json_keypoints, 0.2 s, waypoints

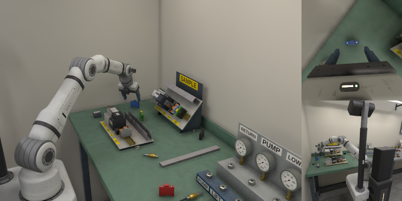R 651 515 953, 32 29 -90, 68 -73 0, 80. Base. Camera 24 -1026 1595, 41 84 -37, 90 -44 -1
{"arm": {"points": [613.4, 479.7, 1061.4, 617.6, 551.3, 953.1, 685.2, 478.2, 953.2]}, "base": [0.0, 0.0, 0.000]}

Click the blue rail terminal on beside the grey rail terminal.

{"arm": {"points": [628.0, 490.4, 1023.0, 633.5, 561.9, 914.7, 699.7, 487.5, 914.7]}, "base": [-0.1, 0.0, 0.000]}
